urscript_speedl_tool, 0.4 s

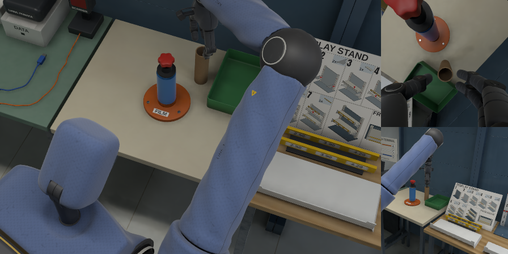R 69 1265 1105, 0 100 -1, -26 0 97, 53, tips 0 -39 176, 15 37 178, -15 37 178. Camera 1445, 2 84 54, 100 -2 0

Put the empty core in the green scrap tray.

speedl(in_tool([0.000, 0.001, 0.028, 0.00, 0.00, 0.00]), a=5)
rq_move(165)
set_thumb([0.000, 0.000, 0.000])
set_index([0.000, 0.000, 0.000])
set_middle([0.000, 0.000, 0.000])
